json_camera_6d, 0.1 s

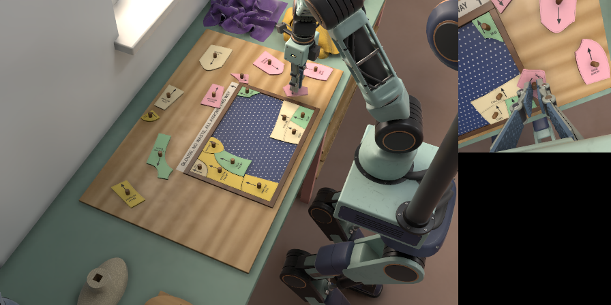R 204 -208 1595, 1 60 80, 55 -67 50, 11. Base. Camera 1220, 0 -60 -80
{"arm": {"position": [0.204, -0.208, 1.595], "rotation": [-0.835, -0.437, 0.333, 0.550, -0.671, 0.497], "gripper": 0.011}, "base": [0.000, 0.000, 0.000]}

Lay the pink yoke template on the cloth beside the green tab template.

{"arm": {"position": [0.166, -0.202, 1.592], "rotation": [-0.480, -0.702, 0.527, 0.877, -0.383, 0.289], "gripper": 0.000}, "base": [0.000, 0.000, 0.000]}
